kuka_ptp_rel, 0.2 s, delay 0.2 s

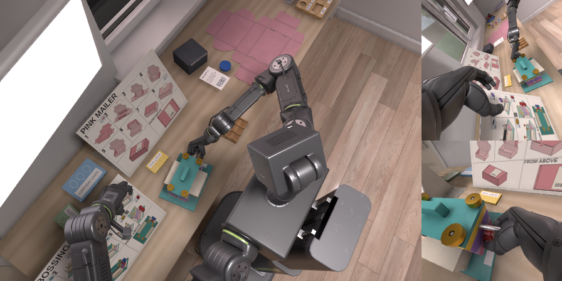R joints 64 61 -102 129 42 -28 98, 361 -70 37, -32 69 -65, 94 15 -30, 13, tips 9 22 104, 12 57 104, 5 38 53, -9 36 47, -18 35 43. L joints 135 74 -112 120 125 -68 -23, 401 217 324, 0 0 -100, -38 92 0, 40, tips 12 -13 104, 20 -66 105, 6 -66 105, -8 -34 55, -18 -33 50. Torso joints 680. Base. Camera 123 236 1178, 19 -34 -92, -85 -53 2

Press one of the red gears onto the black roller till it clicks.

R: PTP_REL {A1 0.71, A2 0.72, A3 -0.60, A4 -0.22, A5 1.38, A6 0.66, A7 -1.46}
R: GRIP(0.5)
L: PTP_REL {A1 0.01, A2 -0.35, A3 0.02, A4 0.06, A5 -0.05, A6 0.17, A7 0.32}
L: GRIP(39.7)
SET_base({forward 0.0, left 0.2, turn_left 0.06})
